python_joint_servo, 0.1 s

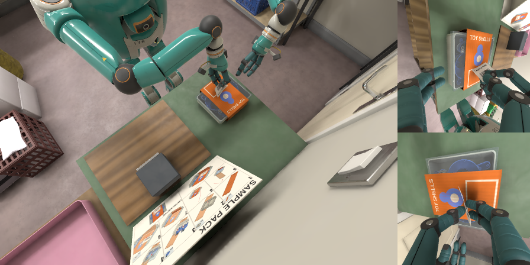R joints 100 18 -62 85 -122 98 80, 519 98 96, 31 1 -95, -95 -2 -31, 1, tips 0 -5 143, 12 11 146, -12 15 147. L joints 73 71 -46 89 -64 70 -62, 543 201 104, 2 -64 -77, 1 -77 64, 70, tips 0 44 145, 12 -43 146, -12 -43 147. Torso joints 415. Base. Camera 800 -234 759, -26 18 -95, 65 76 -4
right.servo_j([1.742, 0.314, -1.074, 1.483, -2.129, 1.703, 1.400])
right.gripper.move(0.001)
right.move_thumb(0.000, -0.005, 0.143)
right.move_index(0.012, 0.011, 0.146)
right.move_middle(-0.012, 0.015, 0.147)
left.servo_j([1.266, 1.236, -0.798, 1.557, -1.124, 1.225, -1.085])
left.gripper.move(0.070)
left.move_thumb(0.000, 0.044, 0.145)
left.move_index(0.012, -0.043, 0.146)
left.move_middle(-0.012, -0.043, 0.147)
torso.move(0.415)
base.move(0.000, 0.000, 0.000)

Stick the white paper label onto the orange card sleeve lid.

right.servo_j([1.734, 0.315, -1.080, 1.494, -2.135, 1.700, 1.409])
right.move_thumb(0.000, -0.005, 0.144)
right.move_middle(-0.012, 0.012, 0.147)
left.gripper.move(0.071)
left.move_thumb(0.000, 0.044, 0.146)
left.move_index(0.012, -0.043, 0.147)
left.move_middle(-0.012, -0.042, 0.146)
